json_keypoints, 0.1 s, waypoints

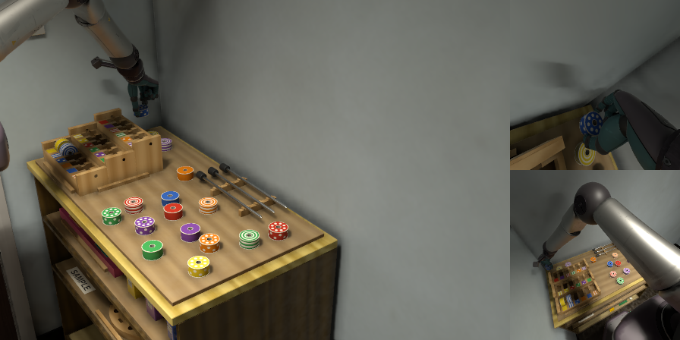R 652 356 98, 1 1 -100, 76 64 1, 27, tips 15 17 124, 15 74 126, 6 44 67, -10 40 60, -21 40 54. Base. Camera -114 -1224 784, 54 70 -46, 79 -61 0
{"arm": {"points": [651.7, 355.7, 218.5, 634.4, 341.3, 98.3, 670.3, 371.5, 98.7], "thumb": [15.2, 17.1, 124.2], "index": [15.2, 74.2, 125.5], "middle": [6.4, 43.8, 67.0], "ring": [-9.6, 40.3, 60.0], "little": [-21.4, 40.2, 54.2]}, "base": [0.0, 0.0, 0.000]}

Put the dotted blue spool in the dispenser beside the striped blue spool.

{"arm": {"points": [624.6, 296.1, 258.6, 612.3, 286.0, 138.5, 637.7, 307.3, 138.7], "thumb": [15.9, 24.2, 123.5], "index": [15.9, 67.1, 124.7], "middle": [6.4, 43.8, 65.4], "ring": [-9.7, 41.0, 58.7], "little": [-21.3, 40.5, 53.1]}, "base": [-0.1, -0.5, 0.000]}
